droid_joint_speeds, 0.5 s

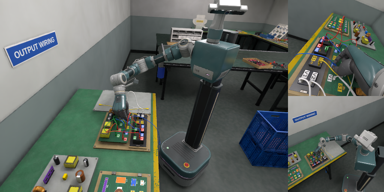R joints 51 41 -51 86 86 -61 -7, 585 -88 856, -20 29 -94, 75 66 4, 0, tips 15 37 124, 16 57 125, 7 45 62, -10 43 56, -22 42 51. Torso joints 654. Base. Camera 942 457 1425, -55 -64 -54, -78 62 5

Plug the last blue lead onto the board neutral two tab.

[0.01, 0.02, -0.03, 0.06, -0.13, 0.04, 0.02, 1.00, -0.001, -0.003, 0.002, 0.000, 0.000, 0.000, 0.000, 0.000, 0.000, 0.000, 0.000, 0.000, 0.000, 0.000, 0.000, 0.000, 0.000, 0.000, 0.000]
